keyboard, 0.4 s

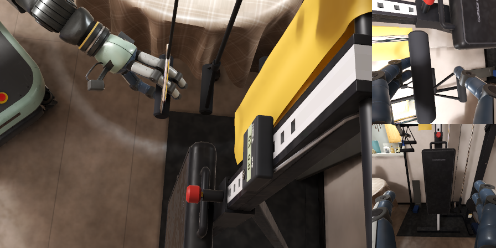R -423 1026 228, 100 7 -3, -3 -3 -100, 126, tips 0 -75 146, 12 74 147, -12 74 147. L 51 850 358, 82 37 -44, -33 93 17, 67, tips 0 42 144, 12 -42 147, -12 -44 147. Camera 2117, 10 94 33, 99 -10 0

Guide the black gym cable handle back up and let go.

L> a66 r37 w35 k1 l2 z22 thumb 0 4 1 index 0 -4 0 middle 0 -3 0
